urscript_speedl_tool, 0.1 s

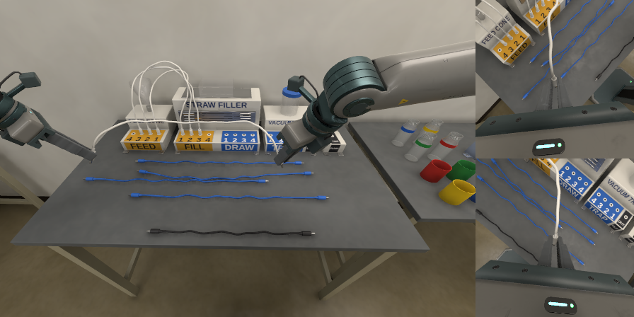R 121 358 379, -21 91 36, 86 0 52, 12. L -420 359 399, 28 91 32, 76 -1 -65, 12. Base. Camera 570, 0 69 73, 100 0 0

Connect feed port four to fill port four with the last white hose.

speedl(in_tool([0.190, -0.140, 0.099, -0.01, 0.80, 0.03]), a=5) # right
rq_move(255) # right
speedl(in_tool([0.031, -0.137, -0.013, 0.00, 0.78, -0.01]), a=5) # left
rq_move(255) # left
set_base([0.000, 0.000, 0.00])
